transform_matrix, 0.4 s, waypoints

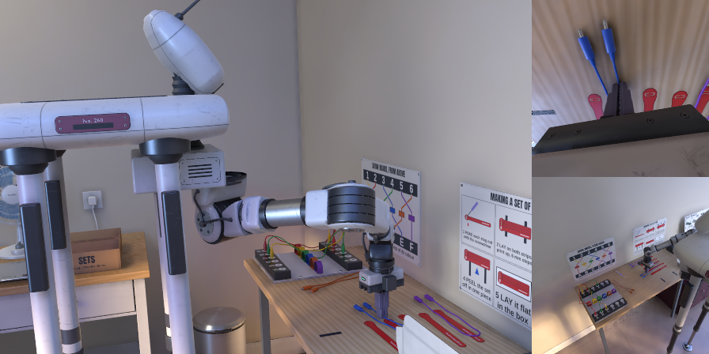R 652 -9 12, 0 0 -100, 99 17 0, 2. Base. Camera 47 -1252 608, 23 96 -16, 97 -24 -5
matrix: -0.170 0.985 0.004 0.652 0.985 0.170 0.001 -0.009 0.001 0.004 -1.000 0.012; gripper: 0.002
base: 0.000 0.000 0.000

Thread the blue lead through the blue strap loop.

matrix: -0.177 0.984 0.006 0.650 0.984 0.177 0.007 -0.004 0.006 0.007 -1.000 0.054; gripper: 0.000
base: 0.000 0.001 0.000
